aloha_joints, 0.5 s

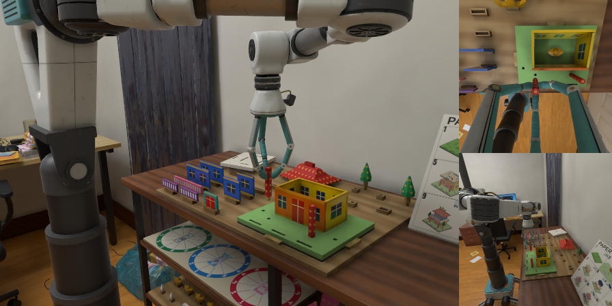R joints 87 55 -99 115 -97 80 1, 409 -184 148, 0 0 -100, -50 -87 0, 11, tips 0 -12 199, 10 6 199, -11 6 199. Torso joints 457. Base. Camera -210 -776 432, 62 74 -26, 76 -65 -4
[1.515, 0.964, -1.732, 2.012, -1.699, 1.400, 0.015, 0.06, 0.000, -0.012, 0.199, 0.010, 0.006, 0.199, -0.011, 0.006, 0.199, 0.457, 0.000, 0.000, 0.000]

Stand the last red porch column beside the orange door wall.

[1.460, 0.950, -1.766, 1.984, -1.758, 1.337, 0.015, 0.00, 0.000, -0.005, 0.197, 0.002, 0.000, 0.196, -0.002, 0.002, 0.196, 0.456, 0.000, 0.000, 0.000]
